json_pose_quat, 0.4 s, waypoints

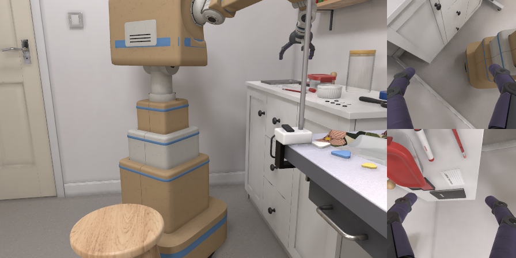R 356 -496 955, 60 36 -71, -50 86 0, 110, tips 0 -64 146, 0 63 147. L 409 103 941, -2 -56 -83, -100 5 -1, 119, tips 0 68 146, 0 -67 147. Camera -1031 -978 979, 77 59 -24, 61 -79 -2
{"right": {"position": [0.356, -0.496, 0.955], "rotation": [0.365, -0.241, 0.894, 0.100], "gripper": 0.110, "thumb": [0.000, -0.064, 0.146], "index": [0.000, 0.063, 0.147]}, "left": {"position": [0.409, 0.103, 0.941], "rotation": [0.208, 0.656, -0.696, 0.206], "gripper": 0.119, "thumb": [0.000, 0.068, 0.146], "index": [0.000, -0.067, 0.147]}}

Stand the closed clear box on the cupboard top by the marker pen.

{"done": true}
